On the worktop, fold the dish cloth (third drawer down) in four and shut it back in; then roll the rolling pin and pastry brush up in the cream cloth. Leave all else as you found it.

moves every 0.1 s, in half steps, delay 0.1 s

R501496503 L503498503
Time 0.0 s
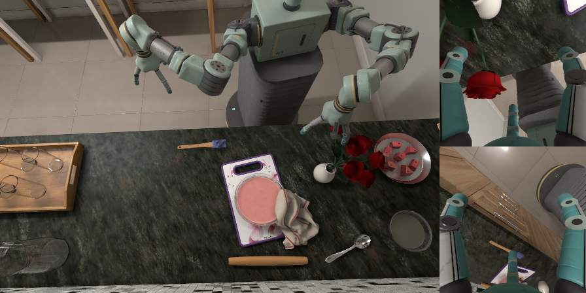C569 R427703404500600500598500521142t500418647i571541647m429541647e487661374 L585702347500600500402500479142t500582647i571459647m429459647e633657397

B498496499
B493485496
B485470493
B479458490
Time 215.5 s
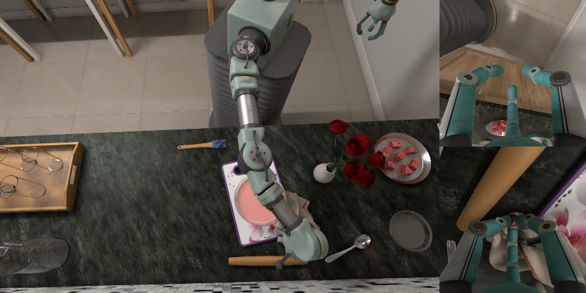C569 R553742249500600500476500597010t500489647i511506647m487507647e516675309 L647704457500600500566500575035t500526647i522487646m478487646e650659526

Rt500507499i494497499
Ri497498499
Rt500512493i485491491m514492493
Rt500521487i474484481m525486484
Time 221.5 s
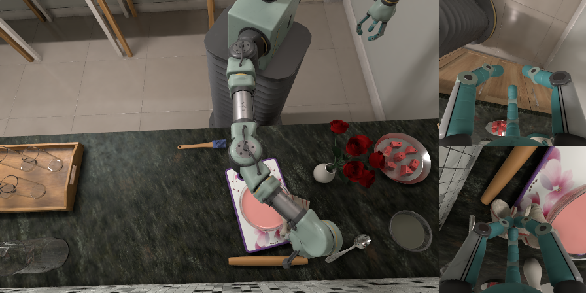C569 R554718250502600495477505597002t500494647i507506647m491506645e509664309 L647704456500600500566500575035t500526647i522487646m478487646e650659526

hold
hold
hold
hold
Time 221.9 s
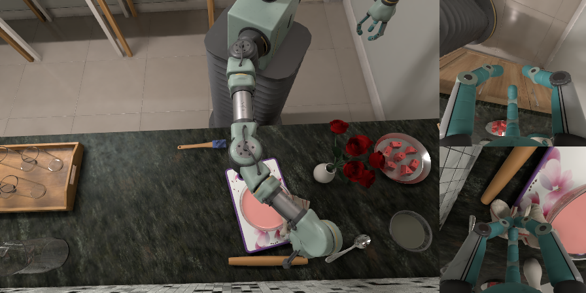C569 R554718250502600495477505597002t500494647i507506647m491506645e509664309 L647704456500600500566500575035t500526647i522487646m478487646e650659526

hold
hold
hold
hold
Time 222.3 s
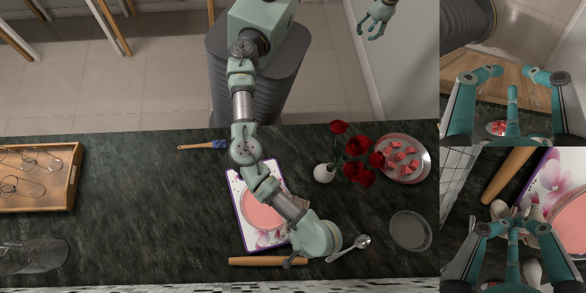C569 R554718250502600495477505597002t500494647i507506647m491506645e509664309 L647704456500600500566500575035t500526647i522487646m478487646e650659526

hold
hold
hold
hold
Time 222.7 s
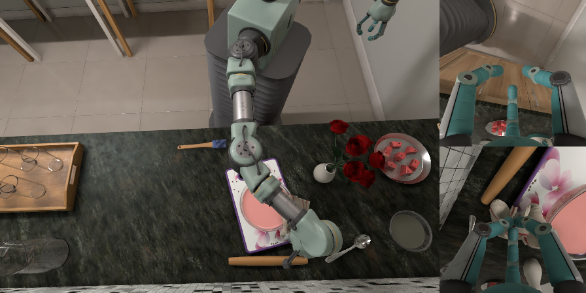C569 R554718250502600495477505597002t500494647i507506647m491506645e509664309 L647704456500600500566500575035t500526647i522487646m478487646e650659526

hold
hold
hold
hold
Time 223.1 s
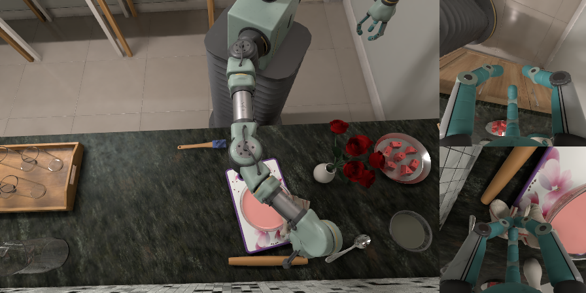C569 R554718250502600495477505597002t500494647i507506647m491506645e509664309 L647704456500600500566500575035t500526647i522487646m478487646e650659526

hold
hold
hold
hold
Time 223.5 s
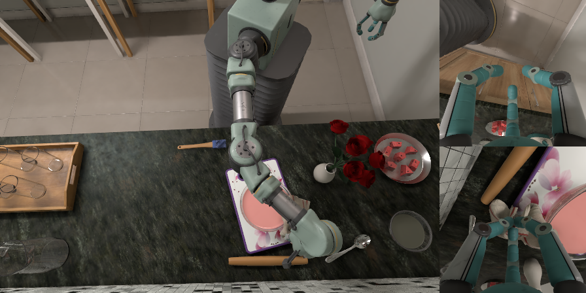C569 R554718250502600495477505597002t500494647i507506647m491506645e509664309 L647704456500600500566500575035t500526647i522487646m478487646e650659526

hold
hold
hold
hold
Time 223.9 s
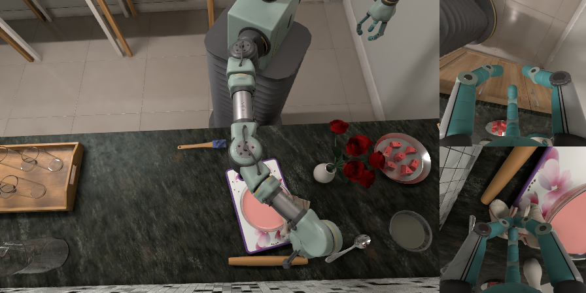C569 R554718250502600495477505597002t500494647i507506647m491506645e509664309 L647704456500600500566500575035t500526647i522487646m478487646e650659526

hold
hold
hold
hold
